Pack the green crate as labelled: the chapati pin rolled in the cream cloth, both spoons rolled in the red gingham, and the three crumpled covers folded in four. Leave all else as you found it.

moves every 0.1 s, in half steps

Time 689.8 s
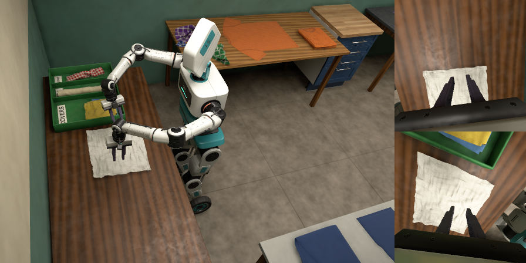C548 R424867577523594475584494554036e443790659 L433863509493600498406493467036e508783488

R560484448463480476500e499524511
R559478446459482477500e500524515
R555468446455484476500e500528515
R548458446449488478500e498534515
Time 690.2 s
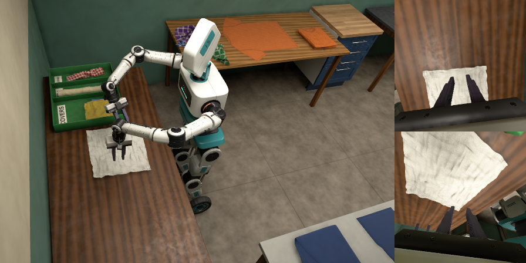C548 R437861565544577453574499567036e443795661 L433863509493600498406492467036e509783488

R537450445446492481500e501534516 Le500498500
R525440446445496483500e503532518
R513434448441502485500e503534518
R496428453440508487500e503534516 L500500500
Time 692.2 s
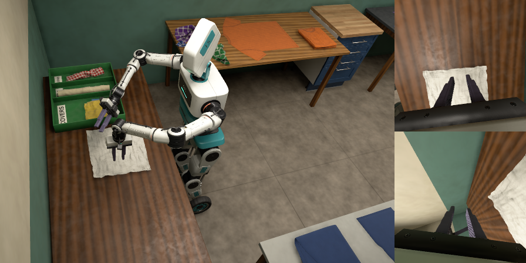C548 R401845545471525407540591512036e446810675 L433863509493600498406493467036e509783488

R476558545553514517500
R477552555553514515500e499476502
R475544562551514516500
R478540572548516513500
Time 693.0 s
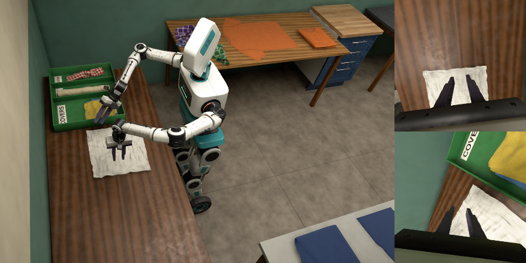C548 R391869581452577458559564549036e446801678 L433863510493600498406493467036e508782488

R508532548525530465500
R517522535521524466500e490480461 Le500502500
R524514530520522469500e493478462 Le502502499
R529506527518518471500e494482466 Le500502500
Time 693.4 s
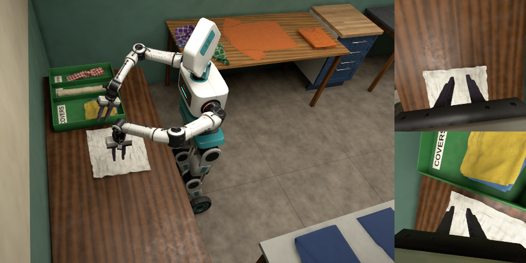C548 R394874590468593481582538543036e444797670 L433863509493600498406492467036e508782488

R534500521517514472500e497482470
R532496517513512475500e498484471 Le500500500
R533492513512510478500e496490474
R532490509511508480500e497490476
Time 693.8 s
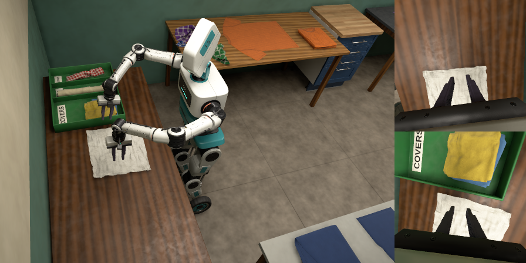C548 R401873594485599493591516538036e443793665 L433863509493600498406492467036e509782488

R529492506507508483500e499492482
R522490504506506486500e499492482
R518490505505504488500e500490487
R515492502503502491500
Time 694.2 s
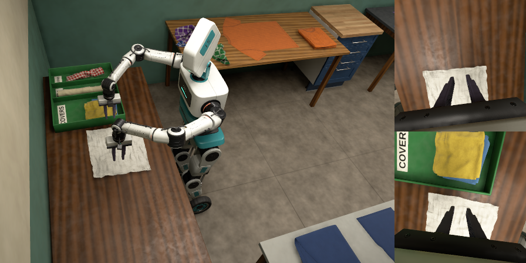C548 R407871595497600499594504534036e443791661 L433863509493600498406492467036e508783488

R511494501502502493500
hold
R502500499
hold
hold
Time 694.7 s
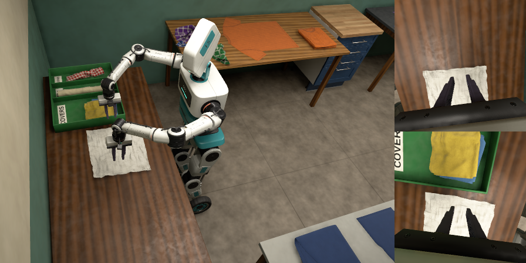C548 R408870595500600500594500533036e443791660 L433863509493600498406492467036e509783488

R500526500 L501534504501500498500
R500550500 L503566510501502496500
R498560501 L504578511501502496500e485534507
R500558500500502500500 L504574511501500498500e484530509
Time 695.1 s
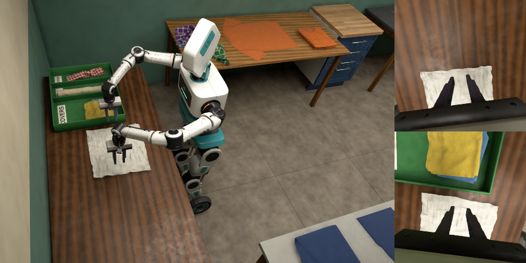C548 R408879595500600500594500533036e443795660 L434875511496600498405495468036e506788489

R501558502 L505574511501500498500e483534512
R500558500500502500500 L504576511503502495500
R500558500 L503576510
R500556500 L503572510501500498500
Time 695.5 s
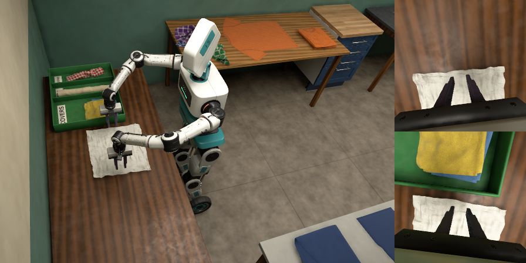C548 R408892595500600500595500531036e443802658 L435892514499600500405499469036e503797492

R500548500e501520489 L504556505
R500538500 L501540502
R500524500 L500524500
R500514500 L500514500
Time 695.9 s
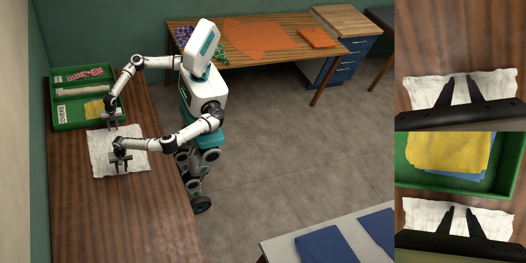C548 R409901595500600500595500531036e443806656 L435901514499600500405500468036e501803494

R500510500 L498510501
R500510500 L500510500
L500506500
hold
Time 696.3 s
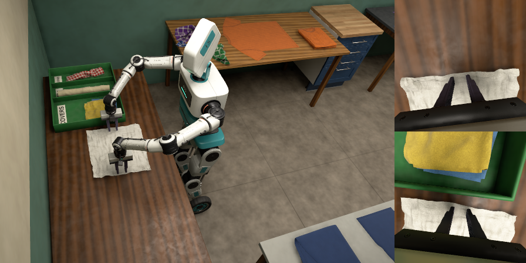C548 R408902595500600500595500531036e443807655 L435903514499600500405499468036e501804494

hold
R501506502499500498494 L500506500500500500494
hold
L500506500500500500494
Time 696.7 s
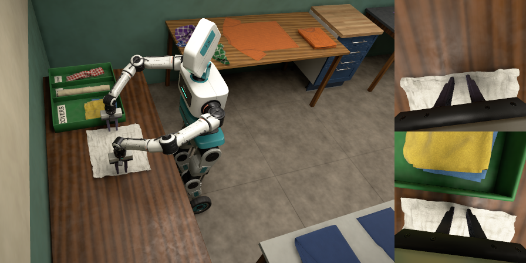C548 R408902595500600499595500531036e443807655 L435903514499600500405499468036e501804494

R500506500502500499500
hold
hold
R501506502500500500496 L500506500500500500495
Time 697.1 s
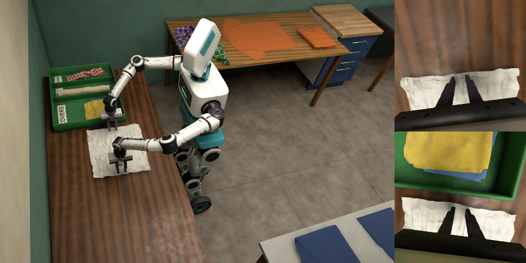C548 R408902595500600500595500531026e443807655 L435903514499600500405500469030e501804494

hold
hold
hold
hold
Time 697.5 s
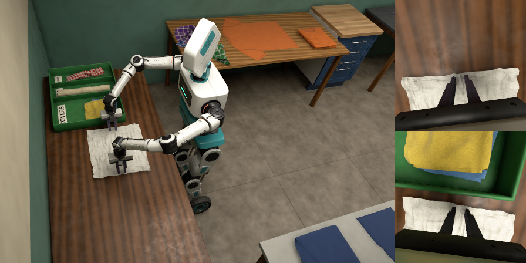C548 R408902595500600500595500531026e443807655 L435903514500600500405500469026e501804494

hold
R501506502499500498495 L500506500500500500496
hold
hold
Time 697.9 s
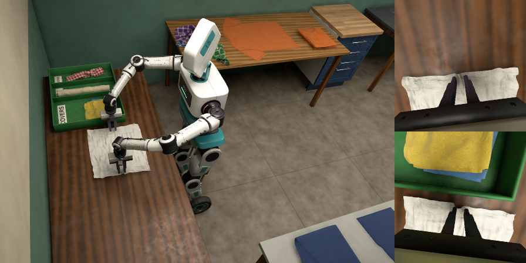C548 R408902595500600500595500531022e443807655 L435903514500600500405500469022e501804494

hold
R501506502502500499495 L500506500500500500495
hold
hold
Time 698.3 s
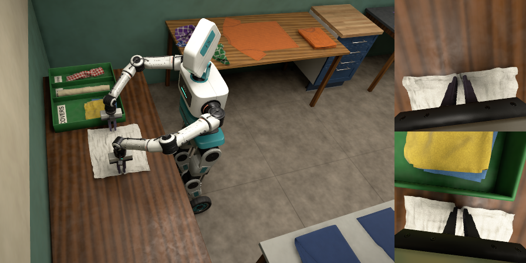C548 R408902595500600500595500531017e443807655 L435903514500600500405500469017e501804495

R501506502500500500495 L500506500502500499495
Le499494502
L499506498500500500500
hold
